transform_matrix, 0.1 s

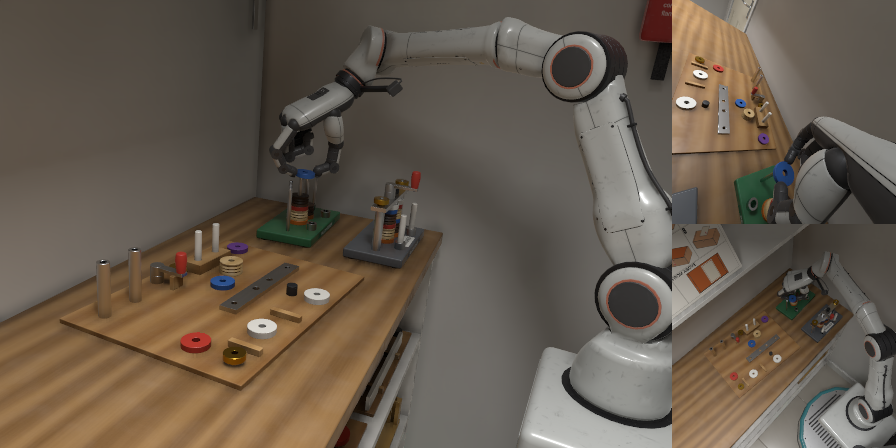R 694 -70 998, 6 -2 -100, 63 77 2, 19, tips 24 40 155, 24 95 156, 9 64 89, -14 60 80, -31 60 72. Base. Camera 168 930 1276, 39 -87 -31, -90 -43 9
matrix: -0.772 0.632 0.062 0.694 0.632 0.774 -0.022 -0.070 -0.062 0.022 -0.998 0.998; gripper: 0.019; thumb: 0.024 0.040 0.155; index: 0.024 0.095 0.156; middle: 0.009 0.064 0.089; ring: -0.014 0.060 0.080; little: -0.031 0.060 0.072
base: 0.000 0.000 0.000

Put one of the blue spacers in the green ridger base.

matrix: -0.685 0.729 0.025 0.713 0.728 0.685 -0.018 -0.113 -0.030 0.006 -1.000 1.004; gripper: 0.004; thumb: 0.024 0.045 0.153; index: 0.025 0.089 0.154; middle: 0.009 0.064 0.088; ring: -0.015 0.061 0.080
